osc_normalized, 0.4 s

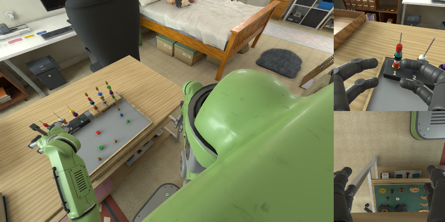R 286 -449 -5, 0 0 -100, 1 100 0, 126, tips 18 -74 147, 18 74 147, -18 74 147, -18 -74 147. L 650 100 130, 86 19 -48, 22 -98 -1, 36, tips 18 26 132, 18 -25 130, -18 -26 130, -18 26 130. Base. Camera 81 -55 671, 40 -44 -81, -74 -68 0

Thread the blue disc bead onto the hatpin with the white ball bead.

[0.002, -0.001, -0.001, 0.000, 0.000, 0.000, -1.00, 0.000, 0.000, 0.000, 0.000, 0.000, 0.000, 0.000, 0.000, 0.000, 0.000, 0.000, 0.000, -0.334, 0.077, -0.123, 0.028, -0.058, 0.452, 0.43, 0.000, -0.002, -0.007, 0.000, 0.000, 0.000, 0.000, 0.000, 0.000, 0.000, 0.000, 0.000, 0.000, 0.000, 0.000]
